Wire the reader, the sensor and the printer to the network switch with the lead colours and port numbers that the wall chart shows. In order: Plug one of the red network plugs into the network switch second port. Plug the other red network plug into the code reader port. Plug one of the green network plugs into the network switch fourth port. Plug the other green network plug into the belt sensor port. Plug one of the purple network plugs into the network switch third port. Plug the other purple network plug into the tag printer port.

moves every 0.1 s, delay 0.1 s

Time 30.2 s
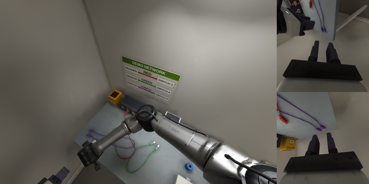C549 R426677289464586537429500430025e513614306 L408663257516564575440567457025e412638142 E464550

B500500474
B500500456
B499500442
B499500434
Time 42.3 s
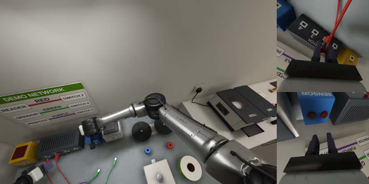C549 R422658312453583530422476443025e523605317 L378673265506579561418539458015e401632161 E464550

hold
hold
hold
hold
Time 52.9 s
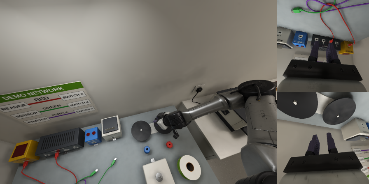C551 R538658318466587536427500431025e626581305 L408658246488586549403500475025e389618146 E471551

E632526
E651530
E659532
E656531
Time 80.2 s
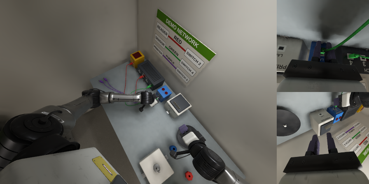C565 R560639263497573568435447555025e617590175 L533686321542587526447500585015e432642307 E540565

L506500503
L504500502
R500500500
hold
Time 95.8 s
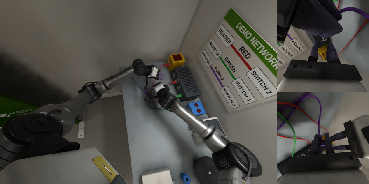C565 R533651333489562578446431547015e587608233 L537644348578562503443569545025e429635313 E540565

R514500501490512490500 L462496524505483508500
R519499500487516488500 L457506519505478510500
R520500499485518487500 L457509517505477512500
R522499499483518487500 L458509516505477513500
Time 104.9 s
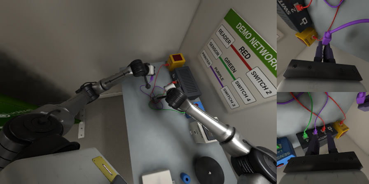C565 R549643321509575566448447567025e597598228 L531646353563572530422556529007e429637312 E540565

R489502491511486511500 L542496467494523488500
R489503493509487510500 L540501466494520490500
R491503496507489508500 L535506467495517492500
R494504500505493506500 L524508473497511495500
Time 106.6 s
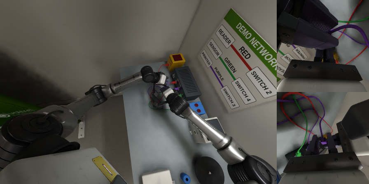C565 R542651325481563576446429545025e596607223 L551649334579562499445570546007e439639309 E540565

R499501501
hold
R500500501500500500475
hold
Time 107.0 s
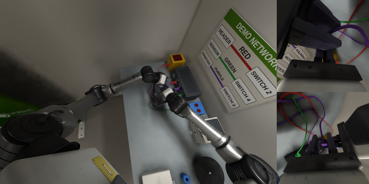C565 R542651325481563576446429545025e595607224 L551649334579562499445570546007e439639309 E540565

R500500500
hold
hold
hold
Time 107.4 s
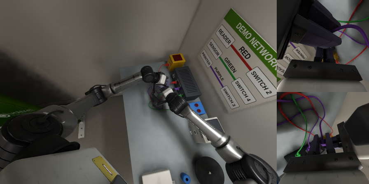C565 R542651325481563576446429545015e595607224 L551649334579562499445570546007e439639309 E540565

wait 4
L500499500500501500518
hold
hold
hold
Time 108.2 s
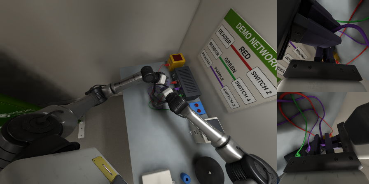C565 R542651326481562576446429545015e595607224 L551649334579562499446570546008e439639309 E540565

hold
hold
L499499501
L498496504
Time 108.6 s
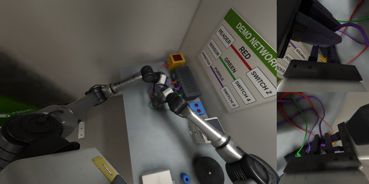C565 R542651325481563576446429545015e595607224 L551648334579562499446570546025e439639310 E540565

R502499496499501499500 L495490510
R505499489497503497500 L492484517
R511499477494508494500 L485481513502500502500
R517499463490513490500 L476481501505502506500
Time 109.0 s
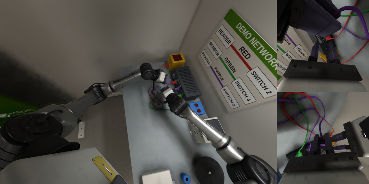C565 R543651322485565574445432549015e597607221 L548644339579562499446570546025e437636313 E540565

R521499452486516488500 L468484487508504509500
R523498447484517487500 L466488480509505511500
R524497445483518488500 L466490477510505511500
R524497445483518489500 L467490476511505511500
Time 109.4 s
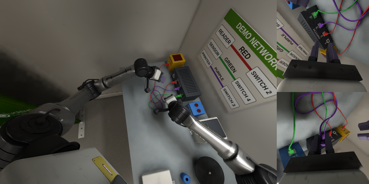C565 R552650303512578561449452571015e603604215 L536637334570571503440557556025e427632317 E540565

R523498444482519489500 L466491475511505511500
R523498443480519490500 L467492475510505511500
R522497444480518492500 L470493478509505510500
R520497448481517494500e510486492 L476494481508504508500
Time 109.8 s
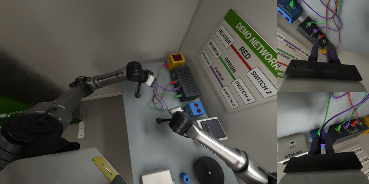C565 R561649280536587534466479592015e606601210 L522633324560580510437538568025e418628319 E540565

R516498457484514496500e510478497 L482495485506503506500
R512498470489510497500e508476501 L488497490504502504500
R507498483493506498500e505483502 L493498495502501503500
R503500493e502491502 L497500498501501501500
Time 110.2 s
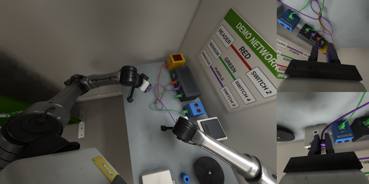C565 R567648264545589510482498598015e609593209 L515632319554583515437528573025e415626320 E540565

R500500498
hold
R500500500
hold
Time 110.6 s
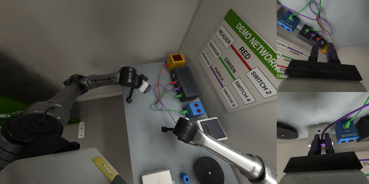C565 R568648263545589508483500599015e610592210 L514632319554583515438527573025e415626320 E540565

R501504499
R502512496
R504525493
R508539489
R512544488
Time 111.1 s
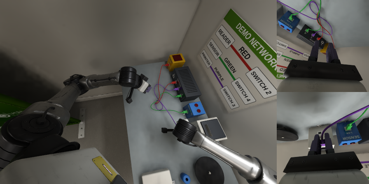C565 R569655262545589508483500599015e609596206 L515632319554583515438527573025e415626320 E540565

R516538490
R516525494
R515511499
R512503501
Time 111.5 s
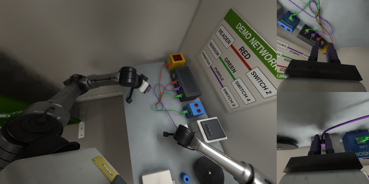C565 R575669258545589508483500599015e610600201 L515632319554583515438527573025e415626320 E540565

R510500502
R508500501
R507499501
R505499501
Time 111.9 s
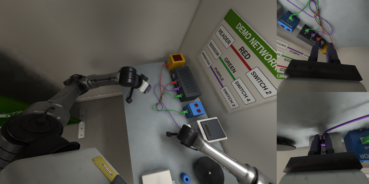C565 R579669259545589508483500598015e611599200 L515632319554583515438527573025e415626320 E540565

hold
hold
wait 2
R506500501
R511500502
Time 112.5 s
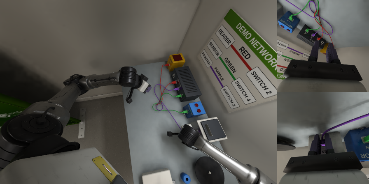C565 R579669259545589508483500598015e611598199 L514632319554583515438527573025e415626320 E540565

R513500502
R513500502
R513500502
R511500502
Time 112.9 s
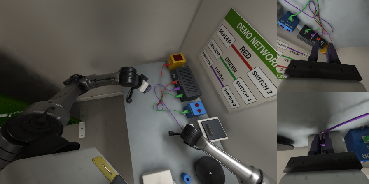C565 R582669259544589508482500598015e612597198 L514632319554583515438527573025e415626320 E540565

R505500501
R501500500
R500500500
hold
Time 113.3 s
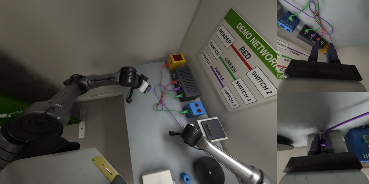C565 R582669259545589508483500598015e611598198 L514632319554583515438527573025e415626320 E540565

hold
hold
R499500500500500500510
hold
hold
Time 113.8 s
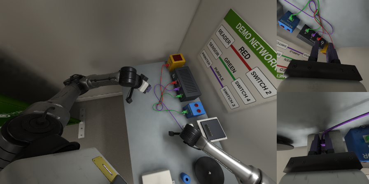C565 R582669259545589508483500599015e611598199 L515632319554583515438527573025e415626320 E540565

hold
hold
hold
R500499500
R498494499
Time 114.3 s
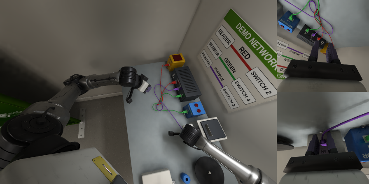C565 R581669259545589508483500599025e611598199 L515632319554583515438527573025e415626320 E540565

R495487499
R490474498
R485462498500500500525
R475458496
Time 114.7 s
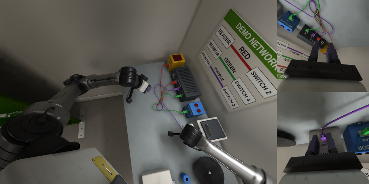C565 R577659259545589508483500598025e612594200 L515632319554583515438527573025e415626320 E540565

R466460494
R462466493e495484528
R466472494e494475533
R476481496e494477528
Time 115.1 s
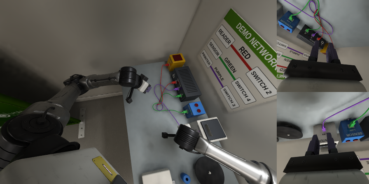C565 R564644256545589508482499598025e611587209 L514632319554583515438527573025e415626320 E540565

R485489497e495484519
R492496498 L500500499
hold
hold
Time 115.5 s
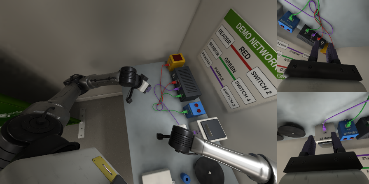C565 R559641255545589508483500598050e610583214 L515631319554583515438527573025e415626320 E540565

hold
hold
hold
hold
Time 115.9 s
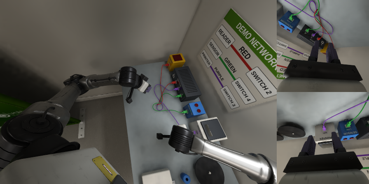C565 R559641255545589508483500598050e610583214 L515631319554583515438527573025e415626320 E540565

hold
hold
hold
hold
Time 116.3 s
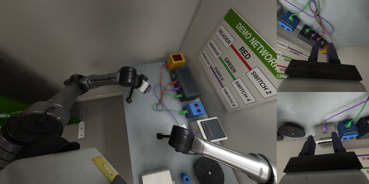C565 R560641255545589508483500598050e610583214 L515631319554583515438527573025e415626320 E540565

done
